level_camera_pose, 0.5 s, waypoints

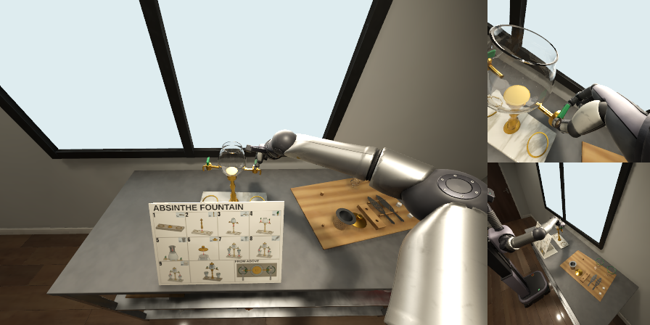R 48 410 469, -31 95 2, 5 -1 100, 15, tips 15 20 104, 12 58 105, 5 38 53, -8 36 47. Base. Head 0 41. Camera 688, 0 65 76, 100 0 0
R512603367469595502505499600015t500500500i500500500m500500500r500500500 B500500500 E500500

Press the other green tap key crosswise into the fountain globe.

R512605367469595502505500600000t499525491i504475490
